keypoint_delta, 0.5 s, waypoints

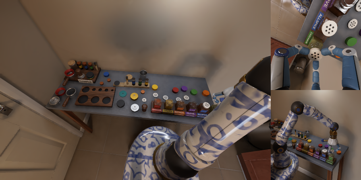R 508 577 307, 1 100 0, 12 0 99, 33, tips 0 -27 132, 20 12 131, -20 12 131. Base. Camera 1519, 0 81 58, 100 0 0

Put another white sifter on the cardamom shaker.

R500517503505500510501502481t500503499i496498498m504498498
